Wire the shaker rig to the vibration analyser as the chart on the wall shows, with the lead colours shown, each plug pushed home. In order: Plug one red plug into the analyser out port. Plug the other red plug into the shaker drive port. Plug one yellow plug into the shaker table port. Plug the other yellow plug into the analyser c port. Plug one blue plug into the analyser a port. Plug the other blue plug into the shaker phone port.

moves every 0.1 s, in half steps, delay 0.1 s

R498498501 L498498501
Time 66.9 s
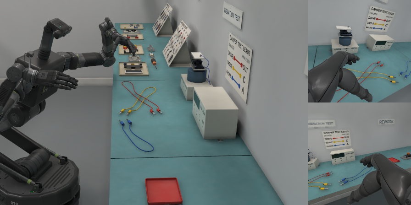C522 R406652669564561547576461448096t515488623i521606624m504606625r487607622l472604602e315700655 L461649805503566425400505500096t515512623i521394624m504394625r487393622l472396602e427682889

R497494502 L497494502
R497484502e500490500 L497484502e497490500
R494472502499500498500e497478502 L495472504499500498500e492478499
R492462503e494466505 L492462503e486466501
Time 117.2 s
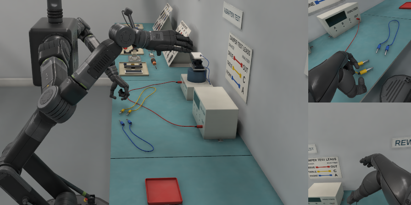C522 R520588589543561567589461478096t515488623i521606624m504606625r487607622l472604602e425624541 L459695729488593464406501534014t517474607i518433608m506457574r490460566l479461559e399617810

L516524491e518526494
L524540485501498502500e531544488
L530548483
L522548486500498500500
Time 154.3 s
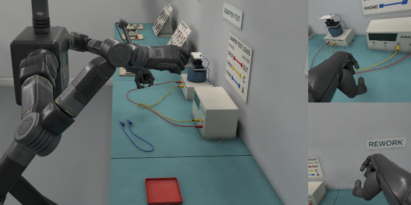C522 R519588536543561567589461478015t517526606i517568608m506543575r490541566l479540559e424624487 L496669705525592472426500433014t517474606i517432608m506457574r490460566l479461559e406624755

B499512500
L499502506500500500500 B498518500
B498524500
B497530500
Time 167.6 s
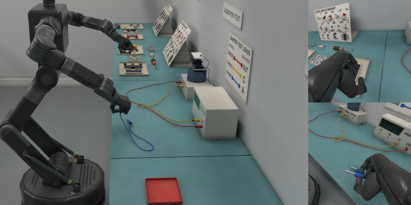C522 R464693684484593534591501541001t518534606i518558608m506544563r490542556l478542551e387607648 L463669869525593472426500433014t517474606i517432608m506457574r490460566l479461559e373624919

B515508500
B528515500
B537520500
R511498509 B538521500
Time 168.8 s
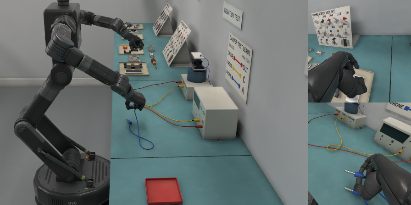C522 R481693695484593534591500541002t518534606i518558608m506544563r490542556l478541551e404607660 L480668881526593472426500433014t517474606i517432608m506457574r490460566l479461559e391624931

hold
hold
hold
hold
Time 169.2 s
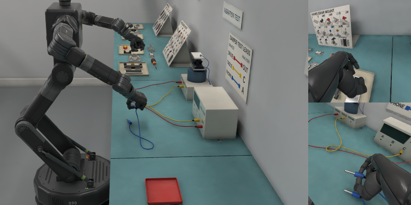C522 R482693696484593534591501541002t518534606i518558608m506544563r490542556l478541551e405607660 L482669882525593472426500433014t517474606i517432608m506457574r490460566l479461559e391624931

hold
R507498502500506500500
R514498505500514500500
R520500507500524500500
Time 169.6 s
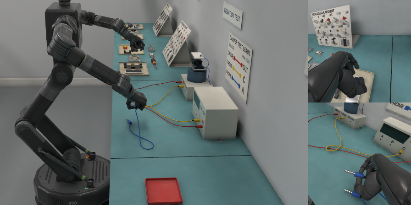C522 R482693696485593534592501540002t518534606i518558608m506544563r490542556l478541551e405607660 L481669882525593472426500433014t517474606i517432608m506457574r490460566l479461559e391624931

R527500510500532500500
R533500511500538500500
R535500511500540500500
R535500511499538498500
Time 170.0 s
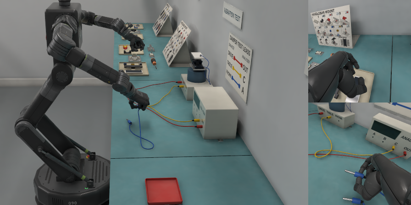C522 R488693698491593537598501520002t518534606i518558608m506544563r490542556l478541551e405607660 L481669882525593472426500433014t517474606i517432608m506457574r490460566l479461559e391624931

R531498512499536498500
R528498512502534499500
R527500510502534499500
R529500509500532500500
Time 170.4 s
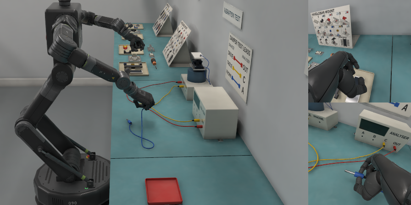C522 R494693700501593538600500496002t518534606i518558608m506544563r490542556l478541551e406609660 L481669882525593472426500433014t517474606i517432608m506457574r490460566l479461559e391624931

R533500508500536500500
R535500511500540500500
R537500510499544498500
R538498512499544498500t499505497i502492495m500501499r499501500
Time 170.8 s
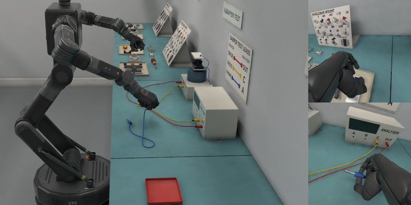C522 R501694702510593537596501472002t518534606i518558608m506544563r490542556l478541551e409613661 L481669882525593472426500433014t517474606i517432608m506457574r490460566l479461559e391624931

R538498512500544497500
R538498512502542499500
R539500513500542500500
R539500513500542500500i501493496
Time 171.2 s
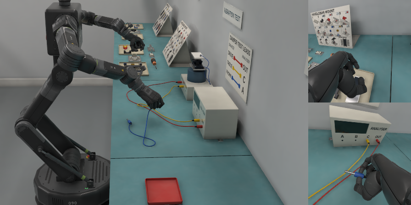C522 R508694704521592532583500445002t517534606i519558607m506545562r490543556l478541551e415621664 L481669882525593472426500433014t517474606i517432608m506457574r490460566l479461559e391624931

R535502514500542500500t500506497i501491495
R537500513500542500500t500505498i501493496e549542533
R538500514500542500500e553540538
R538500514499542498500
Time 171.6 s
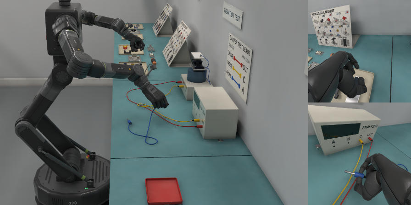C522 R516694706530592525564500423002t517534606i519558607m506545562r490543556l478541551e423630670 L481669882525593472426500433014t517474606i517432608m506457574r490460566l479461559e391624931

R538500514500544500500t501506497i501492495
R539502513500542500500t501508496i501490494
R545508514498542501500t501506496i501492495r500500499
R554514513498542501500t501506497
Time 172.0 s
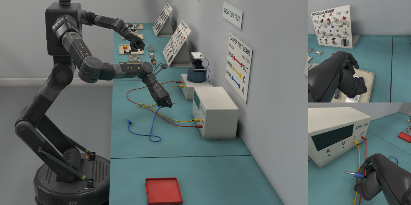C522 R524694708536592516539500408002t517534606i518557607m506545562r490543556l478541551e434638679 L482669882525593472426500433014t517474606i517432608m506457574r490460566l479461559e391624931

R561520512500542500500t501508496i502491495
R563526508499538498500t501510495i502489494
R555522507499530498500t501512494i502488493
R538516504499520498500t502513492i503486491
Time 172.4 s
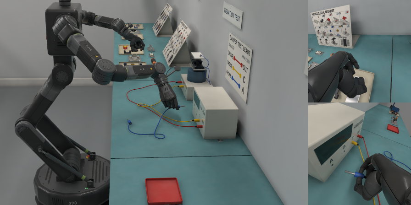C522 R536699710539592505512500401002t517534606i518557607m506545562r490543556l478541551e446645695 L482669882525593472426500433014t517474606i517432608m506457574r490460566l479461559e391624931

R520508500500512500500t502515491i502485490
Rt503514492i499487492e511494512
R499498498t502509495i500490495l500501499
Rt502505497i500494497r500501499
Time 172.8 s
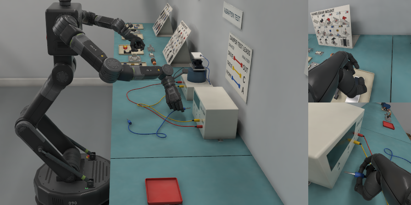C522 R542701711539592501501500400001t516535606i519557607m506545562r490543556l478541551e452646703 L482669882525593472426500433014t517474606i517432608m506457574r490460566l479461559e391624931

hold
Rl501500500
Rr500500501
R499498498
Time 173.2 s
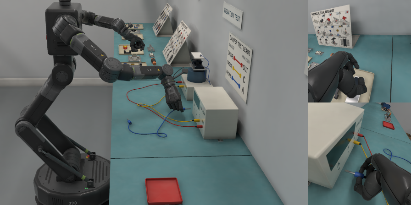C522 R542701711539592501502500400002t518534606i518558607m506545562r490544555l478542550e452645703 L482669882525593472426500433014t517474606i517432608m506457574r490460566l479461559e391624931

hold
hold
R507498500
R516498501500502503500
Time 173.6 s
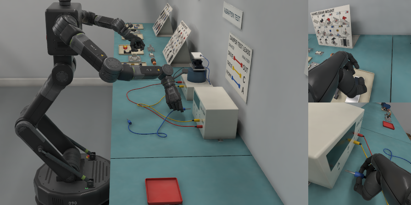C522 R542701711539592501502500400002t518534606i518558607m506545562r490544556l478542550e452645703 L482669882525593472426500433014t517474606i517432608m506457574r490460566l479461559e391624931

R521498502
R521498502
R518498501
R514496502500500500500
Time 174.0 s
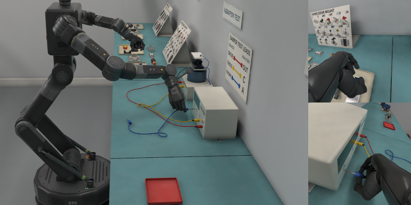C522 R546701711537593500501500400002t518534606i518558607m506545562r490544556l478542550e455644707 L482669882525593472426500433014t517474606i517432608m506457574r490460566l479461559e391624931

R507498500
hold
hold
R499498498500500500500
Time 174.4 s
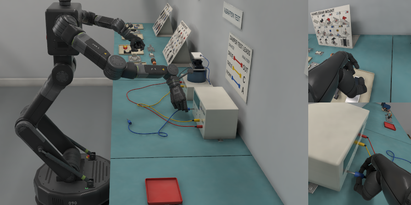C522 R548701711537593500501500400002t518534606i518558607m506545562r490544556l478542550e456644709 L482669882525593472426500433014t517474606i517432608m506457574r490460566l479461559e391624931

hold
hold
R500496500
R502496503
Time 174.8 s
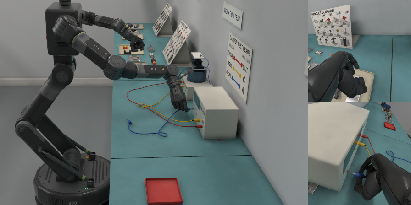C522 R548701711537593500501500400002t518534606i518558607m506545562r490544556l478542550e456644709 L482669882525593472426500433014t517474606i517432608m506457574r490460566l479461559e391624931

R505496504
R510498503
R511496502
R515496504t501506497i502492496
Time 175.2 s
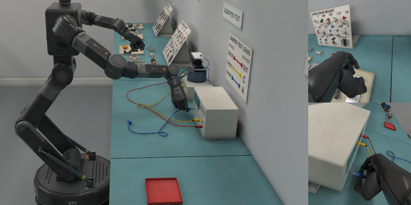C522 R549701712537593500501500400002t517534605i518558607m506545562r490544556l478542550e457643711 L482669882525593472426500433014t517474606i517432608m506457574r490460566l479461559e391624931

R515496504t501508496i502490495
R516498505t501510495i502489494
R515496504t501511494i502487493
R515496504t502513493i503486491
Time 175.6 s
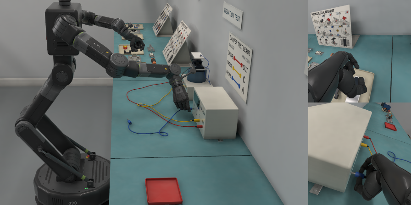C522 R551701712537593500500500400001t516535605i518558607m506545562r490544556l478542550e459643714 L482669882525593472426500433014t517474606i517432608m506457574r490460566l479461559e391624931

R515496504t503514492i503484490
R515498504t504514492
R516496505
R519496506
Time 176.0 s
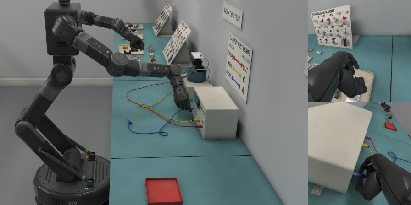C522 R552701712537593500500500400001t515535605i519557607m506545562r490544556l478542550e460642715 L481669882525593472426500433014t517474606i517432608m506457574r490460566l479461559e391624931

R521496505
R519496506
R516496505
R515496504
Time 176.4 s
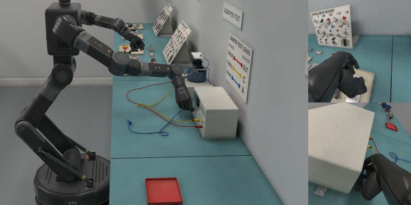C522 R554701712537593500500500400001t515535605i519558607m506545562r490544556l478542550e461641718 L481669882525593472426500433014t517474606i517432608m506457574r490460566l479461559e391624931

hold
R514496502
R507498500
R499498496
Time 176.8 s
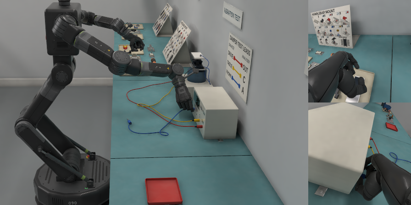C522 R554701712537593500500500400001t515535605i519558607m506545562r490544556l478542550e462641719 L481669882525593472426500433014t517474606i517432608m506457574r490460566l479461559e391624931

Rt506514492
hold
hold
R500498497
R498498497t503511495i501488493
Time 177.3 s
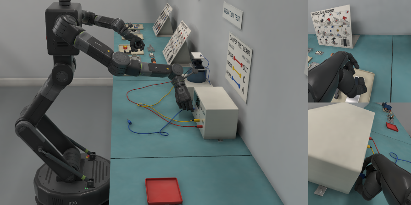C522 R554701712537593500501500400001t517535605i520557607m506545562r490544556l478542550e461642717 L481669882525593472426500433014t517474606i517432608m506457574r490460566l479461559e391624931

Rt501504498i500496498
Rt499500500i499500500
Rt498499500i496501499
Rt499498499i499501499
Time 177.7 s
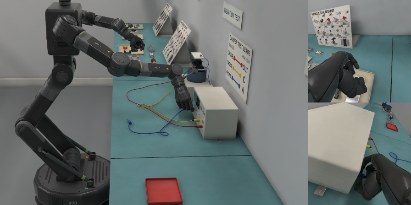C522 R554701712537593500501500400002t517534606i521559608m506545562r490544556l478542550e461642716 L482669882525593472426500433014t517474606i517432608m506457574r490460566l479461559e391624931

Rt500497500i499502499
Rt500494501i499506499m500499502r500499501l500499501
Rt501491501i498508500m500499506r500500503l501497503
Rt501494501i498506501r500499505l500498504
Rt501498500m500500506r500496505l501498506
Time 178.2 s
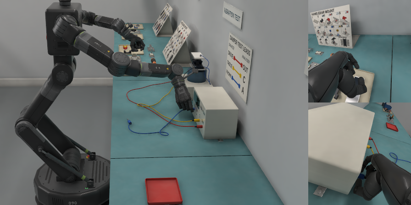C522 R554701712537593500501500400012t516528606i519564607m506544565r490543557l478541551e461642716 L482669882525593472426500433014t517474606i517432608m506457574r490460566l479461559e391624931

R497496500t500501500m500500506r500498506
R486486498r500500503l501500504
R472474496500498500500t500501500m500499504r500501503l500500502
R455462493500488500500r500500502l500500502e466498423
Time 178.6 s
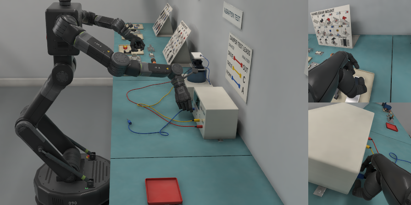C522 R553700712537593500501500400015t517526606i518567608m506544572r490541564l479539558e460642715 L482669882525593472426500433014t517474606i517432608m506457574r490460566l479461559e391624931

R442454492500478500500m500500501
R436458490501466502500
R439468488503460500500
R445480483501458502500
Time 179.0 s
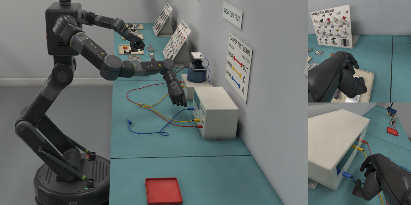C522 R543692711537593505514499401014t517526606i518567608m506544574r490541566l479539559e451641698 L482669882525593472426500433014t517474606i517432608m506457574r490460566l479461559e391624931

R451490481500456500500
R455496479500456500500
R456500477503458500500
R456500477503458500500
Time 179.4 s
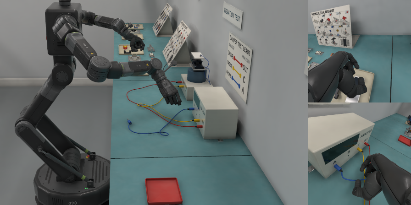C522 R533690707534593515542499409014t517526606i518567608m506544574r490541566l479539560e438638682 L482669882525593472426500433014t517474606i517432608m506457574r490460566l479461559e391624931

R456500477502458499500
R456500477500458500500
R458500476500458500500
R458500476500458500500
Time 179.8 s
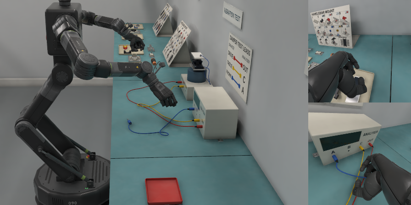C522 R524690703528593525566500425014t517526606i518567608m506544574r490541566l479539560e426631671 L482669882525593472426500433014t517474606i517432608m506457574r490460566l479461559e391624931

R458500476503458500500
R459502478503458500500
R459500478500456500500
R457502479500456500500
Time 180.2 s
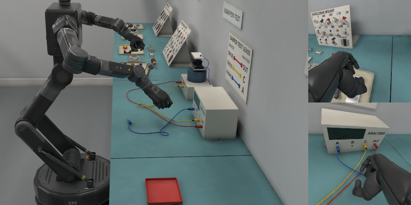C522 R515691699520593532585500447014t517526606i518567608m506544574r490541566l479539560e417622665 L481669882525593472426500433014t517474606i517432608m506457574r490460566l479461559e391624931

R457500479501458502500
R462500478500462500500
R465498479500462500500
R464500482500464500500
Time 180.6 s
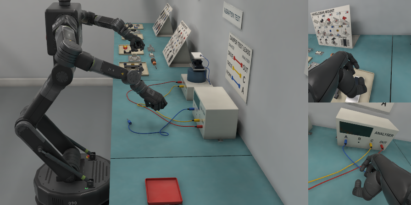C522 R507691695509593537597501474014t517526606i518567608m506544574r490541566l479539560e411614662 L481669882525593472426500433014t517474606i517432608m506457574r490460566l479461559e391624931

R465500483500462500500
R464502484500462500500
R463500483502460499500
R461500481502458499500
